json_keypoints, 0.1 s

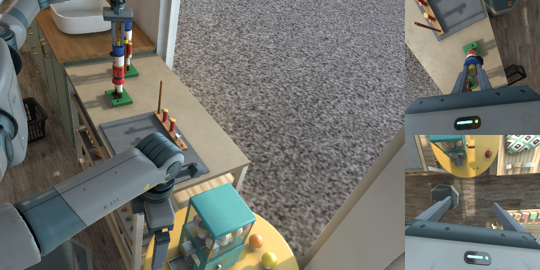R 408 -495 483, 0 0 -100, 0 -100 0, 128. L 511 631 348, 0 0 -100, -100 5 0, 26. Base. Camera 284 -872 1168, 35 66 -67, 93 -33 16
{"right": {"points": [408.1, -494.8, 602.8, 407.9, -420.8, 482.8, 407.8, -568.8, 482.7]}, "left": {"points": [511.3, 630.9, 467.7, 488.0, 632.4, 347.8, 534.2, 629.9, 347.7]}, "base": [0.0, 0.0, 0.000]}

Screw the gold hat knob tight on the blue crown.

{"right": {"points": [407.8, -494.8, 602.9, 407.8, -420.7, 483.0, 407.7, -568.7, 482.8]}, "left": {"points": [511.5, 631.3, 467.6, 494.7, 643.5, 347.7, 528.1, 619.6, 347.6]}, "base": [0.0, -0.1, 0.000]}
